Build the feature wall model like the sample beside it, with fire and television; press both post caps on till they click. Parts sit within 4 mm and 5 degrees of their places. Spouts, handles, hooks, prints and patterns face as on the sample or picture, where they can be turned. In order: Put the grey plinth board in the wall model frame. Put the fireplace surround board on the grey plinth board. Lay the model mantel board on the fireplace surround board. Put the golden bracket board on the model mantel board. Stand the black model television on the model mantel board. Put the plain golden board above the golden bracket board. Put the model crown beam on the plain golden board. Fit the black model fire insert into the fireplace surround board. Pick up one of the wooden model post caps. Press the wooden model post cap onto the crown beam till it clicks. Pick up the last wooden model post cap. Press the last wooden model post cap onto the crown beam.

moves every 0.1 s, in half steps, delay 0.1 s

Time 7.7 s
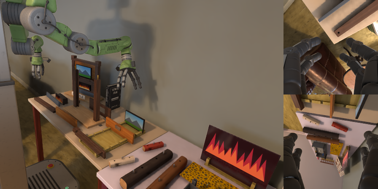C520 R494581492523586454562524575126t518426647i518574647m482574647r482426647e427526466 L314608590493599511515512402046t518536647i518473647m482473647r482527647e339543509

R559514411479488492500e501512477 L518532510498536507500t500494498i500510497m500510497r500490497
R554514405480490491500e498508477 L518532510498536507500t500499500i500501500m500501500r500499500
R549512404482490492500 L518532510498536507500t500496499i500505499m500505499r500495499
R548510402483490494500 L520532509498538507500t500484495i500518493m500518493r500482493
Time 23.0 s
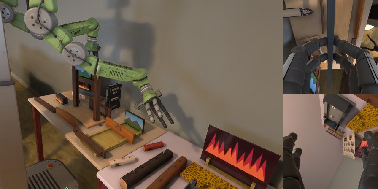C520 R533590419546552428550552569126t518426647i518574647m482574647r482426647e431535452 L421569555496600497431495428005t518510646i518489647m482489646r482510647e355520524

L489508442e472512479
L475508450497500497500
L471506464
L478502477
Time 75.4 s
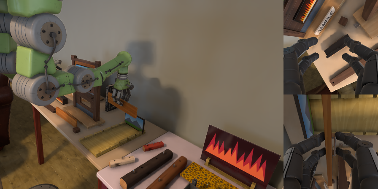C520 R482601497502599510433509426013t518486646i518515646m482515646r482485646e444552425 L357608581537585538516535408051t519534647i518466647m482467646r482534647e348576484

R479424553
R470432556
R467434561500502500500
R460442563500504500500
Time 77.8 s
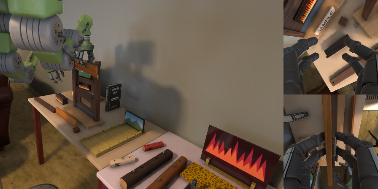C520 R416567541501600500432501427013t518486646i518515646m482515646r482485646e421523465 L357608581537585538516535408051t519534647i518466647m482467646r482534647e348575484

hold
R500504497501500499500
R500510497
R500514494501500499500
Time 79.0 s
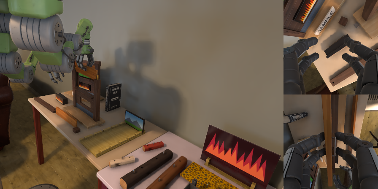C520 R416572541501600501432502427013t518486646i518515646m482515646r482486646e420527465 L357608581537585538516535408051t519534647i518466647m482467646r482534647e348575484

hold
R502508496
R502524496
R502544496
R500556497
R500568497
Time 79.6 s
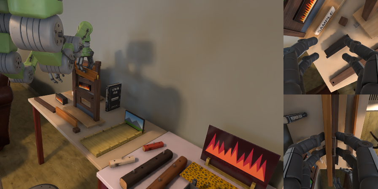C520 R417577541501600501432502427013t518486646i518515646m482515646r482486646e421531465 L357608581537585538516535408051t519534647i518466647m482467646r482534647e348575484

R500570497
R502562496
R500550497
R500536497501500499500
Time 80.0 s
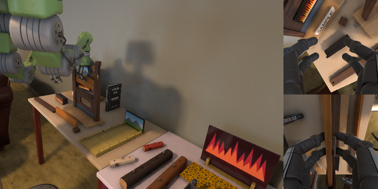C520 R417593541501600501432501427013t518486646i518515646m482515646r482486646e421542464 L357608581537585538516535408051t519534647i518466647m482467646r482534647e348575484

R499526496
R500520497
R500514497
hold
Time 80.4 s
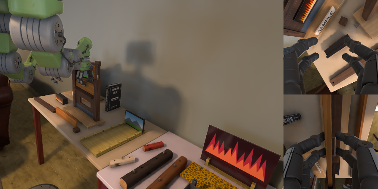C520 R416599541502600501432502427013t518486646i518515646m482515646r482486646e421544463 L357608581537585538516535408051t519534647i518466647m482467646r482534647e348575484

hold
R500498497
hold
hold
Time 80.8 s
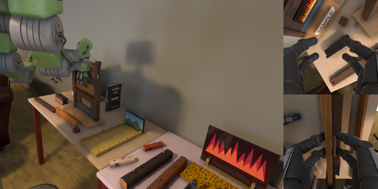C520 R416600541502600501432502427013t518486646i518515646m482515646r482486646e420545463 L357608581537585538516535408051t519534647i518466647m482467646r482534647e348575484

Rt500516492i500476488m500476488r500524488
Rt500507497i500489496m500489496r500510496
Rt500499500i500500501m500500501r500500501
Rt500499500i500501500m500501500r500499500
Rt500499500i500502500m500502500r500499500
Rt500498500i500502499m500502499r500499499
Rt500497499i500503499m500502499r500498499
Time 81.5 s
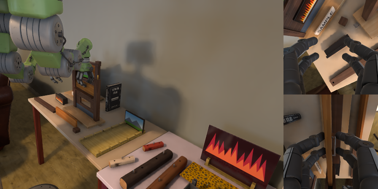C520 R417600541502600501432502427018t518483646i518517647m482517647r482483647e421545463 L357608581537585538516535408051t519534647i518466647m482467646r482534647e348575484

Rt500498500m500502500
Rr500498500
R502490496t500494501i500506501m500506501r500493501
R502478496m500506500
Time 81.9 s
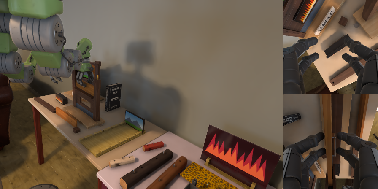C520 R417600541502600501432502427023t518481646i518520646m482519646r482482646e421545463 L357608581537585538516535408051t519534647i518466647m482467646r482534647e348575484

R500466497
R500458497t500498500r500497500
R499460496
R499470496m500501500
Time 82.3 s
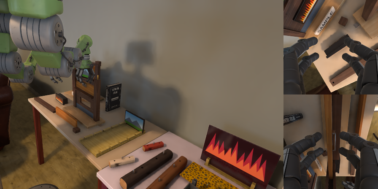C520 R417593541502600501432502427034t518475647i518525647m482525646r482475647e420541463 L357608581537585538516535408051t519534647i518466647m482467646r482534647e348575484

R500484497
hold
hold
hold
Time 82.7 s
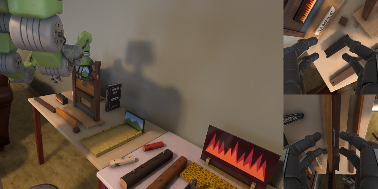C520 R417590541502600501432502427034t518475647i518525647m482525646r482474647e420540464 L357608581537585538516535408051t519534647i518466647m482467646r482534647e348575484

R513496499t500501500i500499500m500499500r500501500
R528492504501500499500
R549486508503500497500
R566484512504500496500
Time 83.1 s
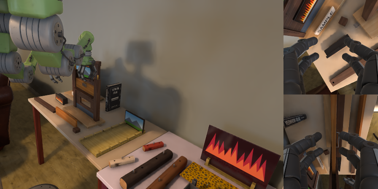C520 R420589542503600502432503427033t518476647i518524647m482525646r482475647e422539464 L357608581537585538516535408051t519534647i518466647m482467646r482534647e348575484

R586482512506500495500
R599484511506502495500
R606490504507502496500
R608496497506502497500
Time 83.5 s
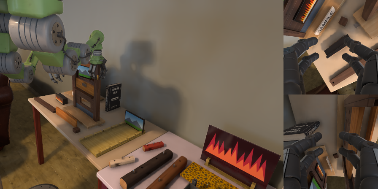C520 R440586545506600505431508428032t518476647i518524647m482525646r482475647e429537465 L357608581537585538516535408051t519534647i518466647m482467646r482534647e348575484

R605506486503502497500
R601514476
R597524466501502499500
R593532459500502500500
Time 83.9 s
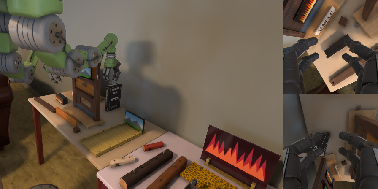C520 R462588541507599507431510429032t518476647i518524647m482525646r482475647e440539463 L357608581537585538516535408051t519534647i518466647m482467646r482534647e348575484

R586540451
R583544449499500501500e540526470
R579550444497500503500e539526471
R575550443497498503500e536528471
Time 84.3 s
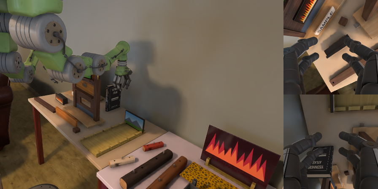C520 R481597531506600507430509429032t518476647i518524647m482525646r482475647e449545456 L357607581537585538516535408051t519534647i518466647m482467646r482534647e348575484

R571556441496498501500e533530471
R570556440497498503500e533526471
R565558441497498503500
R558554448497498503500
